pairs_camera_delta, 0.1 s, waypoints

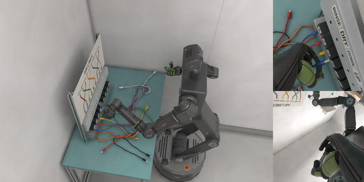R 253 -203 2024, -19 -57 -80, -47 77 -44, 17, tips 17 24 107, 17 69 108, 6 44 74, -10 40 66, -21 39 59. L -235 148 1934, -31 -21 93, 21 -97 -15, 1, tips 18 -35 107, 18 -58 109, 7 -45 62, -10 -43 56, -22 -42 51. Base. Camera 1746, -2 -64 -77

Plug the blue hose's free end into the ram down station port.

R: position x=+0 y=+0 z=+0 grip=+1 thumb thumb_x=+0 thumb_y=+0 thumb_z=+0 index index_x=+0 index_y=+1 index_z=+0 middle middle_x=+0 middle_y=+0 middle_z=+0 ring ring_x=+0 ring_y=+0 ring_z=+0 little little_x=+0 little_y=+0 little_z=+0 | L: position x=-21 y=-6 z=+9 rotation rx=+1.1 ry=+1.5 rz=-6.5 grip=-1 thumb thumb_x=+4 thumb_y=-25 thumb_z=-18 index index_x=+6 index_y=+25 index_z=-20 middle middle_x=+0 middle_y=+0 middle_z=+0 ring ring_x=+0 ring_y=+0 ring_z=+0 little little_x=+1 little_y=+1 little_z=+1 | base forward=+0 left=+0 turn_left=+0.1
